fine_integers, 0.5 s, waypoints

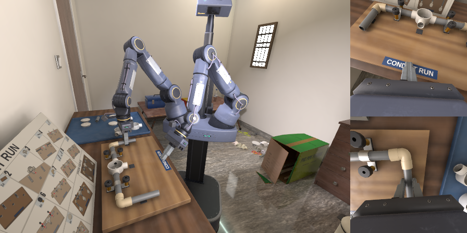R 369 -364 40, -1 0 -100, -74 -67 0, 19. L 443 -130 36, 51 -46 -73, -67 -74 0, 0. Base. Camera 1032 41 478, -91 -19 -36, -22 97 4
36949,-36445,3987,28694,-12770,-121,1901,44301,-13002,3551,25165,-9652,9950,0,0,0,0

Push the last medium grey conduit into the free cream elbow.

37011,-35193,3955,28095,-13940,5,1,43738,-12356,1918,25592,-9786,9357,41,0,17,-1
